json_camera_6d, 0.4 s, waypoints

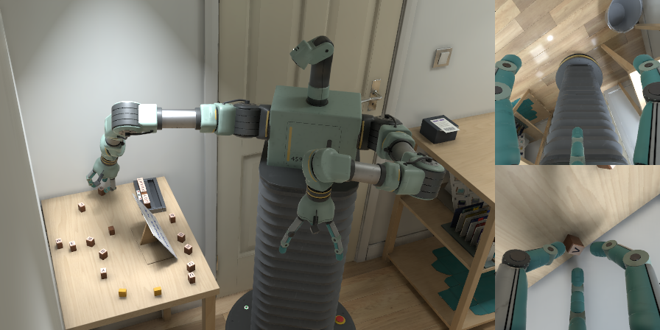R -546 72 2197, -34 60 72, -68 -69 26, 37, tips 0 -27 147, 23 13 146, -23 13 147. L 166 197 1513, -4 83 56, -93 18 -33, 142, tips 0 82 147, 71 -41 147, -71 -41 147. Base. Camera 1361, 4 -83 -56
{"right": {"position": [-0.546, 0.072, 2.197], "rotation": [-0.654, 0.401, -0.642, -0.676, -0.691, 0.257], "gripper": 0.037, "thumb": [0.000, -0.027, 0.147], "index": [0.023, 0.013, 0.146], "middle": [-0.023, 0.013, 0.147]}, "left": {"position": [0.166, 0.197, 1.513], "rotation": [0.373, 0.535, -0.758, -0.927, 0.181, -0.328], "gripper": 0.142, "thumb": [0.000, 0.082, 0.147], "index": [0.071, -0.041, 0.147], "middle": [-0.071, -0.041, 0.147]}, "base": [0.000, 0.000, 0.000]}

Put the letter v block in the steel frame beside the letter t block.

{"right": {"position": [-0.545, 0.094, 2.215], "rotation": [-0.661, 0.403, -0.634, -0.670, -0.697, 0.255], "gripper": 0.037, "thumb": [0.000, -0.027, 0.147], "index": [0.023, 0.013, 0.146], "middle": [-0.023, 0.014, 0.147]}, "left": {"position": [0.166, 0.196, 1.513], "rotation": [0.372, 0.535, -0.759, -0.927, 0.181, -0.328], "gripper": 0.142, "thumb": [0.000, 0.082, 0.147], "index": [0.071, -0.041, 0.147], "middle": [-0.071, -0.041, 0.147]}, "base": [0.000, 0.000, 0.000]}
